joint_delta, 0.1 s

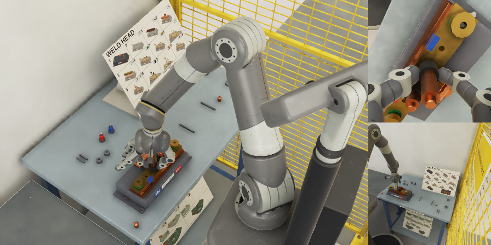R joints 40 23 30 130 -29 33 -24, 460 -86 112, 4 2 -100, 93 36 5, 22, tips 0 -25 176, 30 108 170, 0 20 178, -30 96 176. Torso joints 830. Camera -69 748 1446, 29 -59 -75, -89 -45 0

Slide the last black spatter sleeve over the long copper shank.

R495504496499497496505485t500510497i500500500m500486495r500500500
